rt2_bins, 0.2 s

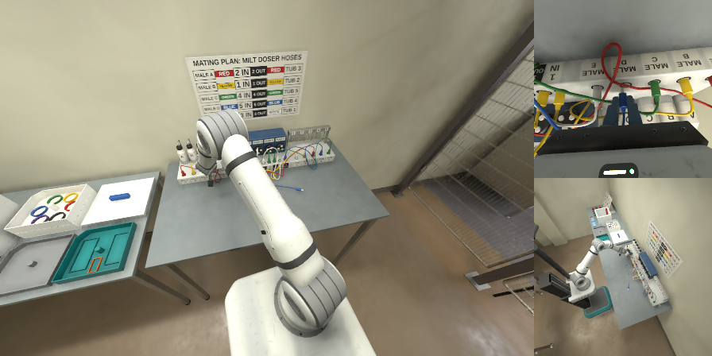R 763 197 84, 73 -5 -68, 8 100 1, 13. Base. Head -17 47. Camera 0 127 747, 65 -20 -73, -29 -96 0

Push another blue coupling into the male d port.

0 124 131 127 128 128 128 254 128 128 128 128 128
